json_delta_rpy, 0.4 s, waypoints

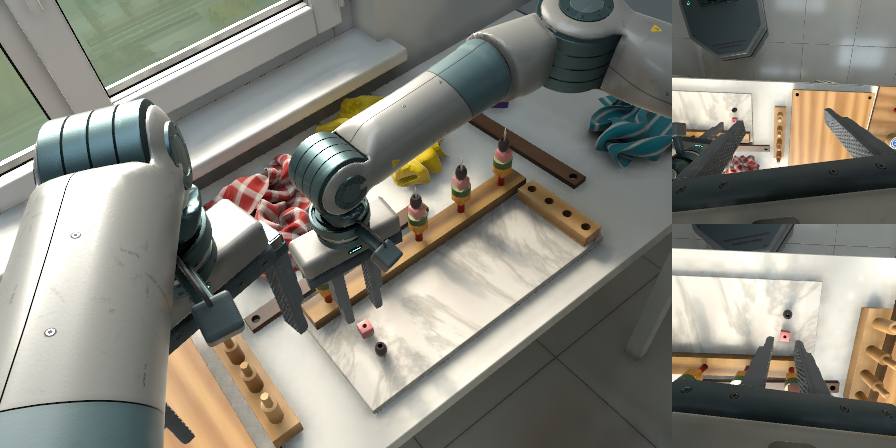R 582 145 84, 0 0 -100, 29 96 0, 33. L 507 349 301, 0 0 -100, 0 100 0, 128. Camera 219 410 780, 54 -38 -76, -70 -69 -15

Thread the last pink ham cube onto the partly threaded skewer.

{"right": {"position": {"x": -0.9, "y": 1.6, "z": -21.5}, "rotation": {"roll": 0.3, "pitch": -0.1, "yaw": -0.4}, "grip": 0.24}, "left": {"position": {"x": -0.9, "y": 0.0, "z": 0.7}}}
